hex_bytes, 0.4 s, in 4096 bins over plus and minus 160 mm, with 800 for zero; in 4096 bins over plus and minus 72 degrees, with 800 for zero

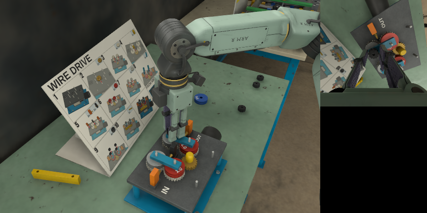R 28 505 509, 0 100 0, 52 0 -85, 30. Base. Camera 1467, 0 65 76, 100 0 0

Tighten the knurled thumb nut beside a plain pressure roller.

8038057FC80080142BBF2800800800
